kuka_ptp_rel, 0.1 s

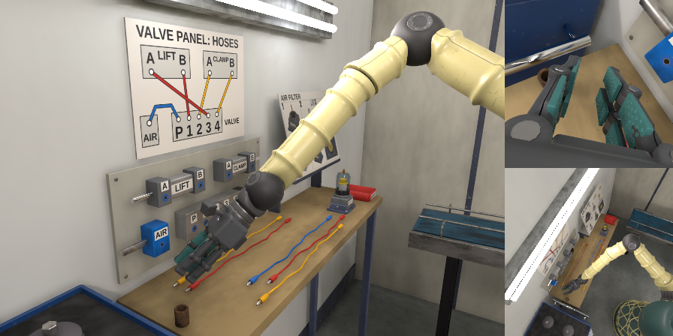R joints 126 17 33 103 31 6 101, 854 39 96, 52 52 -68, 71 -71 0, 32. Torso joints 628. Camera 382 558 485, 50 -83 -24, -86 -51 0

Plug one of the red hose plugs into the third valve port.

PTP_REL {A1 -1.24, A2 2.40, A3 1.04, A4 -1.12, A5 -2.43, A6 -3.30, A7 -2.55}
